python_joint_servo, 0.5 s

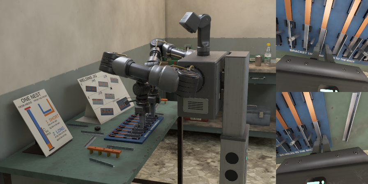R joints 104 23 -115 132 -67 -4 13, 385 -172 32, 1 0 -100, 6 -100 0, 7. L joints 102 0 -109 119 -67 1 31, 375 25 32, 0 0 -100, 6 -100 0, 16. Torso joints 702. Base. Camera -287 1607 655, 38 -89 -24, -92 -39 -3
right.servo_j([1.811, 0.403, -2.009, 2.311, -1.174, -0.064, 0.219])
right.gripper.move(0.007)
left.servo_j([1.783, 0.001, -1.910, 2.083, -1.175, 0.025, 0.537])
left.gripper.move(0.016)
torso.move(0.702)
base.move(0.000, 0.000, 0.000)

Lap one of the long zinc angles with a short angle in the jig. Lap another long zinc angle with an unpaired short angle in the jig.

right.servo_j([1.839, 0.407, -1.994, 2.325, -1.180, -0.033, 0.231])
right.gripper.move(0.016)
left.servo_j([1.811, 0.008, -1.886, 2.098, -1.183, 0.055, 0.550])
